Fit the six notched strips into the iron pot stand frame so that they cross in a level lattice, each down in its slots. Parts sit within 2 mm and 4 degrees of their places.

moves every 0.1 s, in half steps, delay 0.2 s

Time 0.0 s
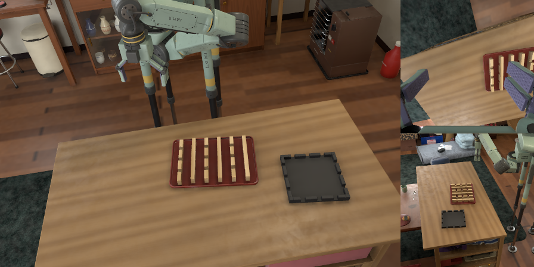C546 R445664470500600500599500483120e516646505

hold
B501502500
B503509500
B506517500
B510526500
B513532500
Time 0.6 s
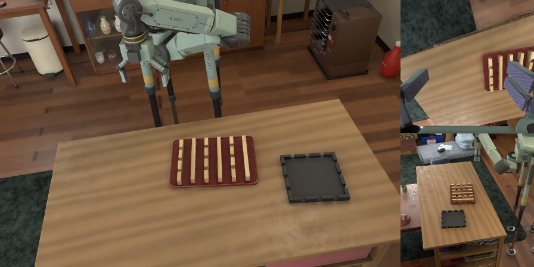C546 R447664469500600500599500483120e517646504

B514536499
B514537499
B514537500
B513535500
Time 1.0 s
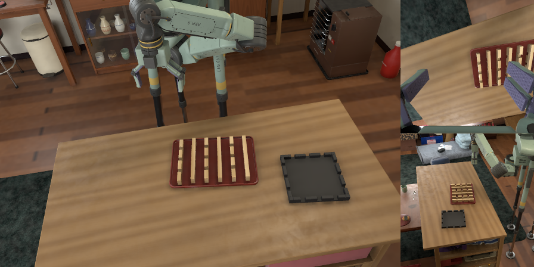C546 R459664461500600500599500483120e529646497

B511529500
B508522500
B506515500
hold
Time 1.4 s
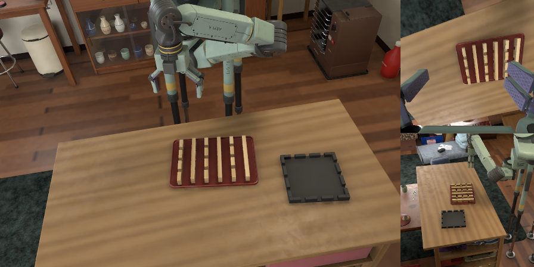C546 R473664454500600500599500483120e543646489

hold
hold
hold
hold
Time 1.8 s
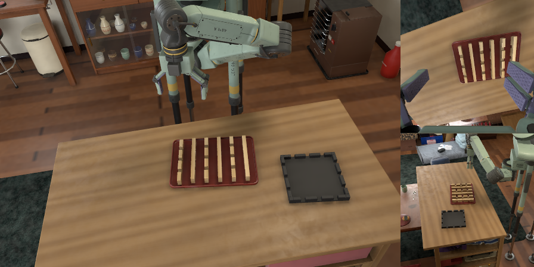C546 R475664452500600500598500483120e546646486

hold
hold
R503500499500504500460
R504500497500510500460e501500503
R510500494500526500460e504498509
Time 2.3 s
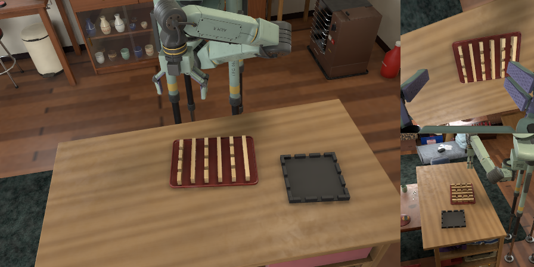C546 R475664452500600500599500483120e546646487

R516500491500540500460e508498511
R520500488500550500460e510500512
R523500487500556500460e509500514
R524500488500560500460e508500515
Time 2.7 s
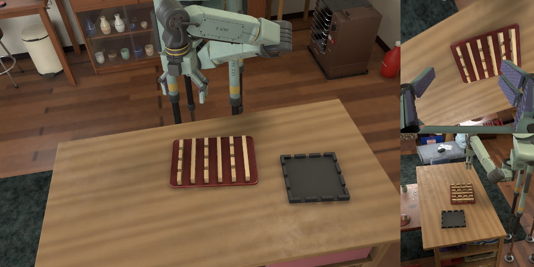C546 R477664451500600500594500465101e547646488

R524500488500560500460e508498515
R519500490498554499460e508500511
R510500494498534499464e504500505
R504502497500512500500e501500503
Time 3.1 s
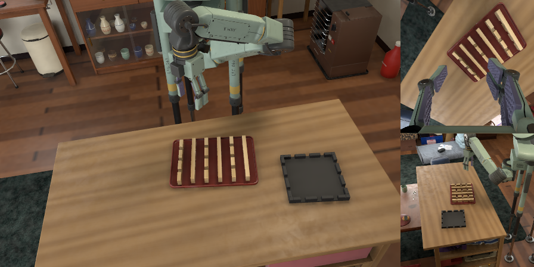C546 R482664448500600500571500429064e549646491

hold
R500500500
hold
hold
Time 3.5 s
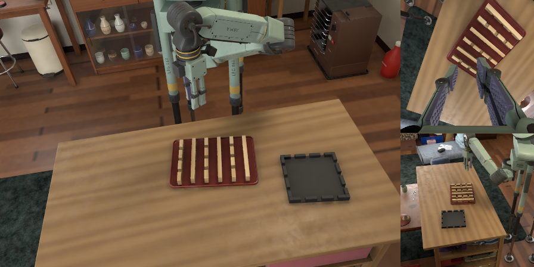C546 R483664447500600500559500419028e550646492

hold
R501502503
hold
hold
hold
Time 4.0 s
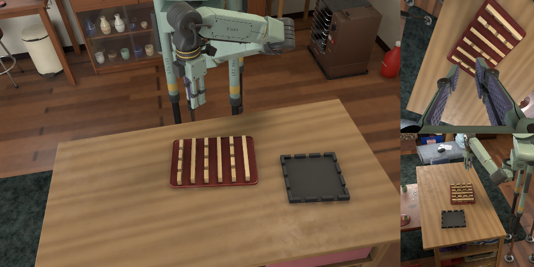C546 R483664448500600500559500419028e550646492

R504500497500498500500
R510500494500490500500
R524506485500476500500
R536514479500462500500
R547536475500452500500
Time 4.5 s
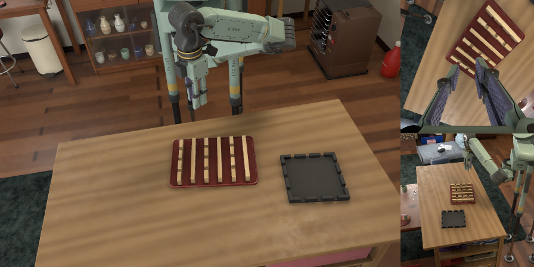C546 R485665447500600500563500423028e550646492

R554558472500444500500e526514536
R555578468500442500500e528522537
R555586468498444499500e526528532
R553592469498446499500e524530527
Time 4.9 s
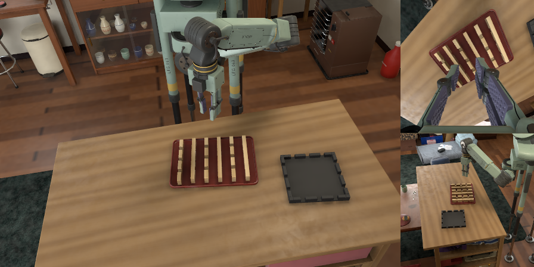C546 R495674441500600500587500451028e554648498

R549590472500448500500e522530523
R538580480500460500500e517528518
R528570486498472499500
R514544491498484499500
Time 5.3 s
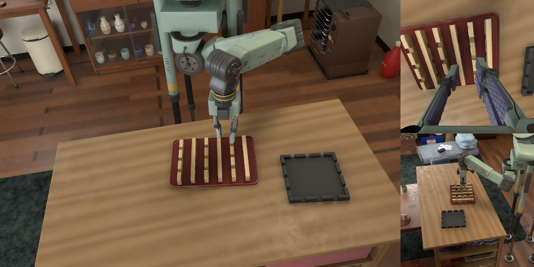C546 R506693435500600501599500488028e559654504

R504520497
R500508500
hold
hold
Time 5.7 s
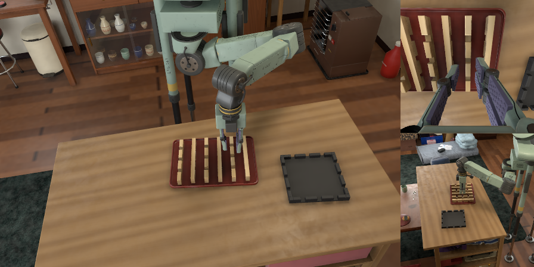C546 R509702433500600500600500498028e561658505

hold
R500520500
R500542500
R502552501
R502550501
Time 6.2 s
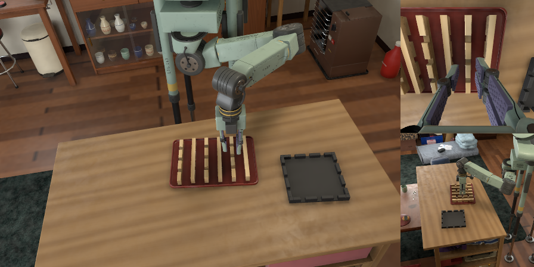C546 R509705433500600500600500498028e561659505

R502538501
R500524500
R500512500
hold
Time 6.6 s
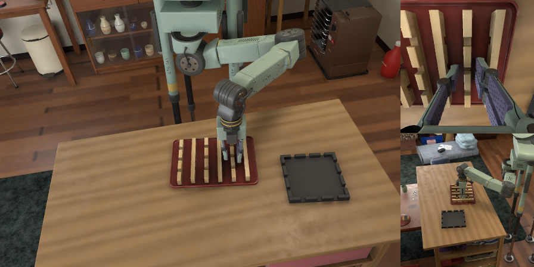C546 R509714434500600500600500498028e563664505

hold
R500500500499500502472
hold
hold
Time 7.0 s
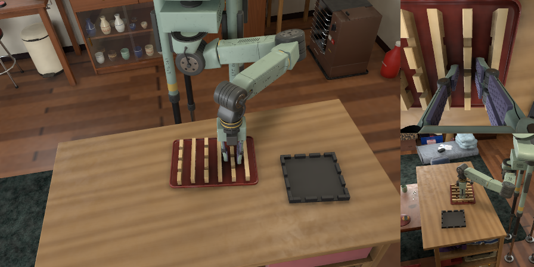C546 R509715434500600500600500498028e563665505

hold
hold
hold
hold
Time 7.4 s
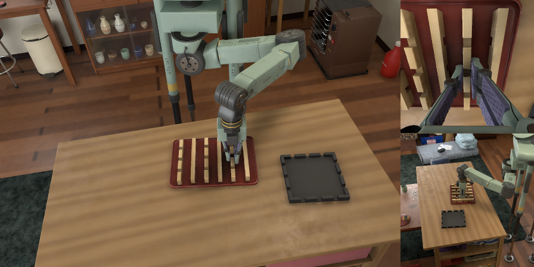C546 R509715434499600499600501498012e563666506

hold
R500498500
R500488500
R500476500
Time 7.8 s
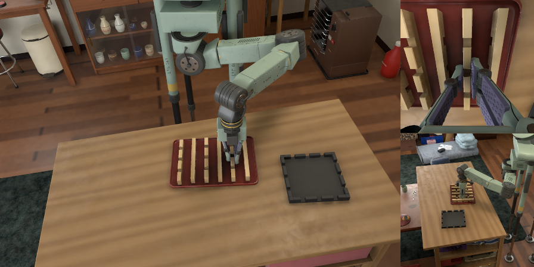C546 R509715434499600499600501498011e563666506

R500464500
R500458500
R500460500
R500468500
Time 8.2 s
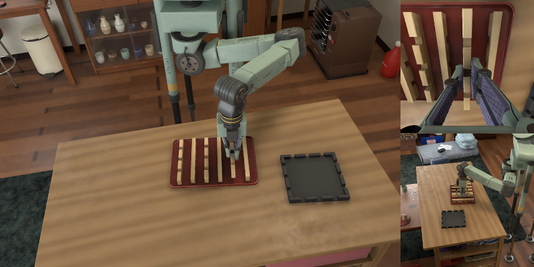C546 R509709433499600499600501498011e563663506

R500484500
hold
hold
R505498498500496500500
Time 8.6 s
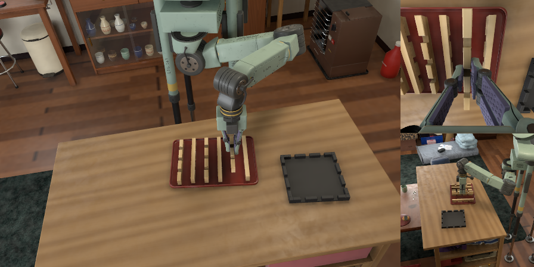C546 R509704434499600499600501498011e562660506

R514496491500488500500
R533492481500474500500
R552490471500462500500e496482507
R566492465500450500500
R571496461498444499500
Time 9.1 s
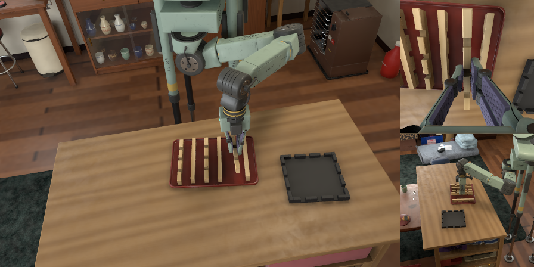C546 R513703432499600500600501508011e562660506

R575500458498442499500
R575500458498444499500
R575498456499442497500
R575500456499442497500
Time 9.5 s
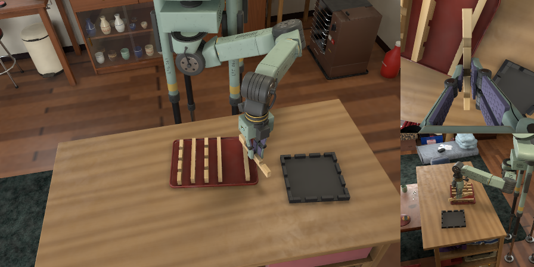C546 R528702423499600499589501546011e561657506

R573500457498444499500
R574500458498444499500
R574500458498442499500
R575502458498442499500
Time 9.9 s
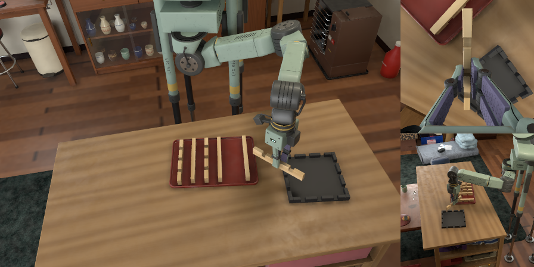C546 R544702414500600499562501579011e559656502

R573508457498442499500
R566514461498448499500
R553522469499460497500
R536524479499472497500
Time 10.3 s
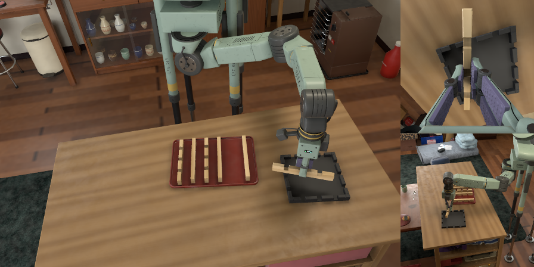C546 R560702405499600499523501597011e556657495

R517518489498486499500
R505510496
hold
hold
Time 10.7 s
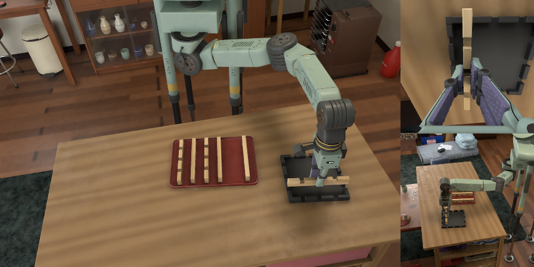C546 R569707400500600499500501600011e554660489

hold
R501504503501498498500
R503508504
R503512504
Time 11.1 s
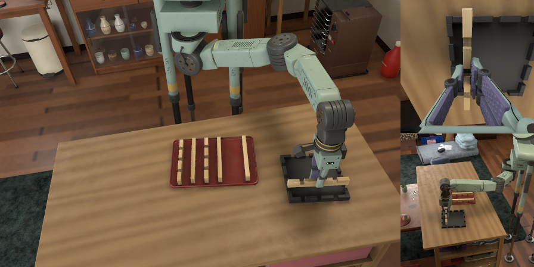C546 R569707400500600498500502600011e555660490

R502514501502500501500
R502516501
R500520500
R500520500
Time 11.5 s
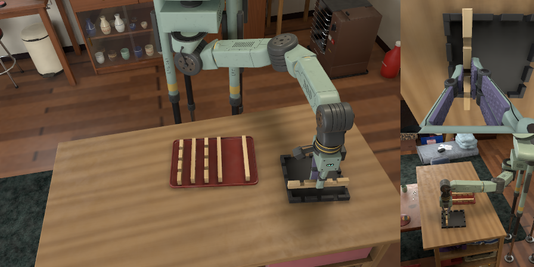C546 R569710401501600500500500600011e555661490

R500518500
R500514500
R500512500
hold
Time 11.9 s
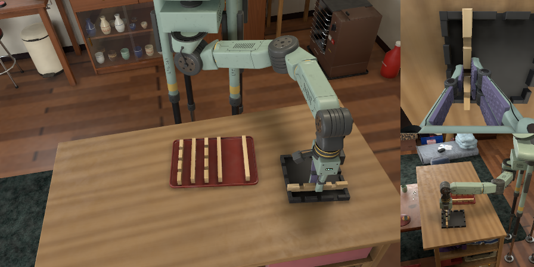C546 R569714401501600500500500600011e556663490

R500502500
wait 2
R500502500500500500514
R500502500500500500507
hold
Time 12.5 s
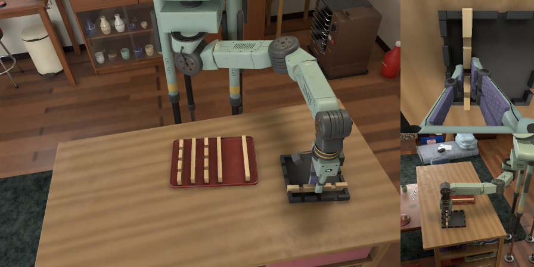C546 R569715401501600499500501600011e556663490

hold
R500494500500500500509
R500482500
R497464501
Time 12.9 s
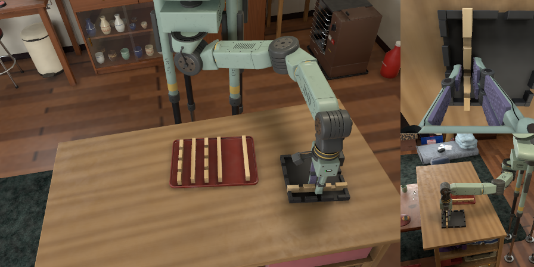C546 R569715401501600500500500600019e556663490

R492446502500504500500
R474448511500516500500
R448466522500530500500
R424484532500542500500
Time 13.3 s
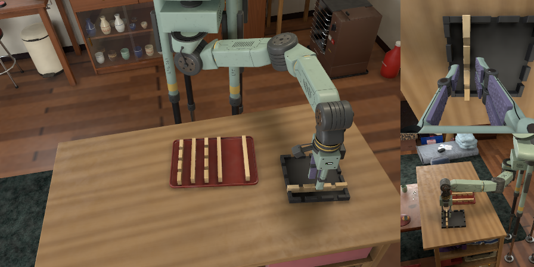C546 R568708401501600499501501600028e555660490

R408494537500552500500
R397500540502558501500
R396502542502560501500
R395500544502560501500e506492519
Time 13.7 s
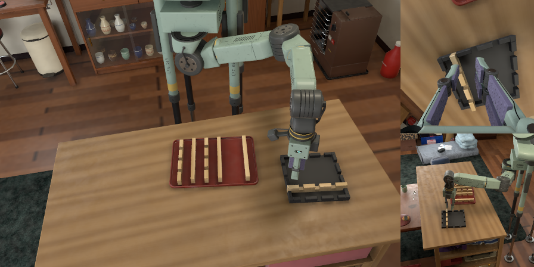C546 R551703409501600498535501594028e557656498

R392500545502560501500e502492513
R396500542501560503500
R396502542503560504500
R393500543504560502500
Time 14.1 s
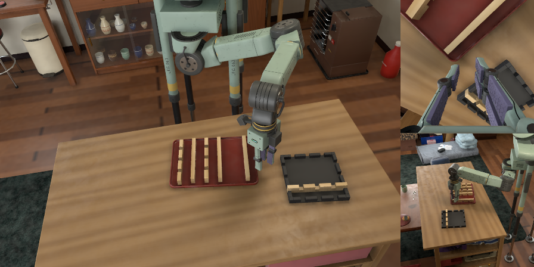C546 R531703417502600499568500574028e559655502

R394500541502560501500
R394502541502560501500
R397506540502558501500
R413508535502548501500
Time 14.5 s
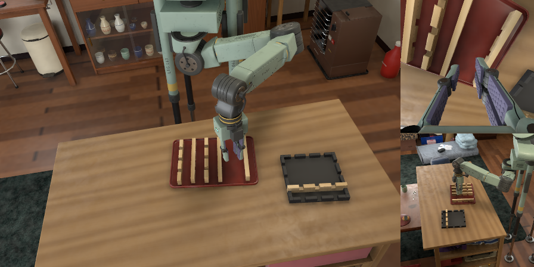C546 R506703427501600499595500532028e558656500

R436508527502536501500
R463506514501522503500
R483506507
R495504502
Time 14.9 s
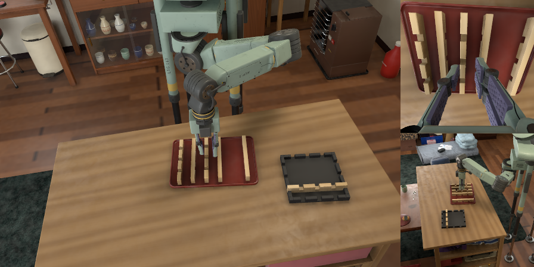C546 R490705433501600499600499503028e556657494

hold
hold
R500516500e500500500
R500532500
R501538498
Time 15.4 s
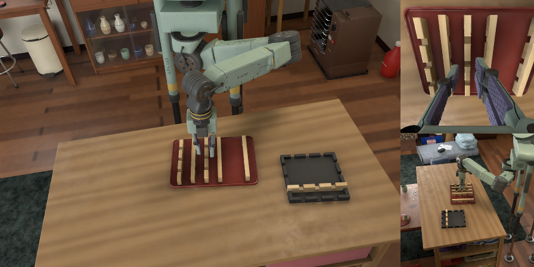C546 R488705434500600500600500499028e556658493

R501538498
R500528500
R500518500
hold
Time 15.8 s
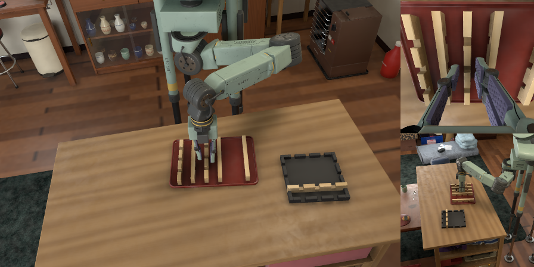C546 R488713434500600500600500499028e557661493

R500502500
R500500500500500500472
hold
hold
